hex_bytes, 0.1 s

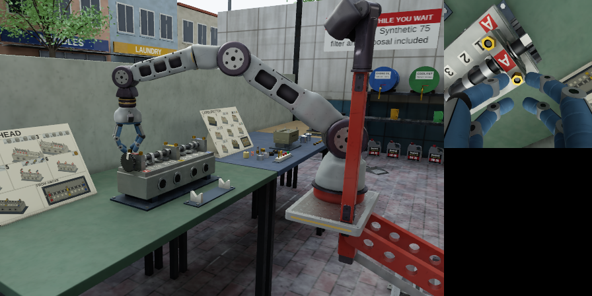R -334 243 1173, -3 100 6, -92 0 -40, 19, tips 18 -18 147, 18 17 147, -18 13 145, -18 -14 146. Base. Camera 441, 0 20 98, 100 -2 0

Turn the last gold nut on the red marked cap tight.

80782F7FF7D17FF549DB580080080080080E8008008008008007F17FD800800800
